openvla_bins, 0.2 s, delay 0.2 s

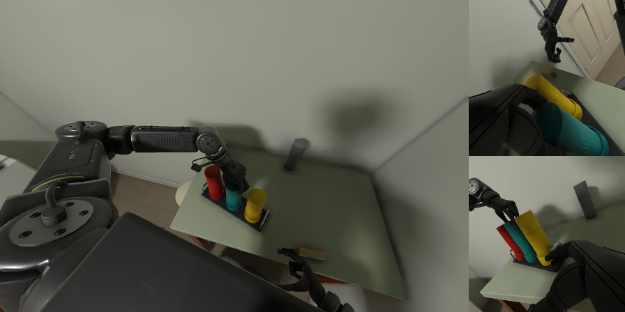R 138 337 466, -92 5 40, 22 -76 61, 77, tips 13 -6 105, 20 84 105, 5 84 105, -8 34 55, -18 32 50. L 0 108 560, 1 62 79, -85 -41 33, 51, tips 11 -5 104, 20 -68 105, 6 -68 105, -8 -36 47, -19 -35 42. Base. Head 23 52. Camera 676, 0 -62 -78

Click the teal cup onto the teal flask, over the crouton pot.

128 128 128 128 128 128 243 128 128 128 128 128 128 128 128 128 128 128 128 128 128 128 128 128 128 128 128 128 115 128 128 128 128 128 128 128 128 128 128 128 128 128 128 128 128 128 128 128 128
